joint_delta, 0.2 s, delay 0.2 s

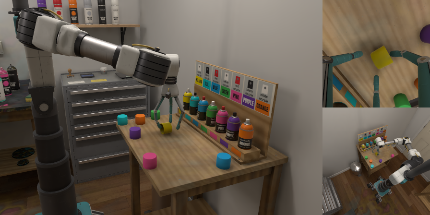R joints 72 41 -90 111 72 -84 -48, 528 -131 889, 0 0 -100, -49 87 0, 80, tips 0 -46 200, 40 23 199, -40 23 199. Torso joints 440. Base. Camera 50 -1131 1364, 38 87 -33, 92 -40 1

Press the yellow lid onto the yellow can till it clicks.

R532511526532541460511501t500500500i500500500m500500500
